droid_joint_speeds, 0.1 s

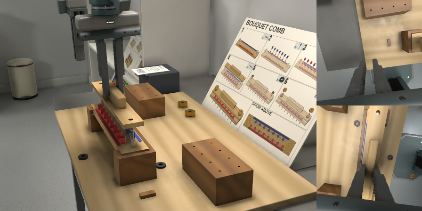R joints 130 26 -118 120 -61 67 -10, 479 -96 167, 0 0 -100, -100 1 0, 20. L joints 136 41 -123 125 -62 73 -111, 463 204 183, 0 0 -100, -2 -100 0, 18. Torso joints 623. Camera 273 -921 441, 33 88 -35, 93 -37 -3

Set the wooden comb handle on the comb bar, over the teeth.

[-0.04, 0.01, -0.04, 0.04, -0.07, -0.05, 0.03, 1.00, 0.00, 0.00, 0.00, 0.00, 0.00, 0.00, 0.00, 0.86, 0.000]
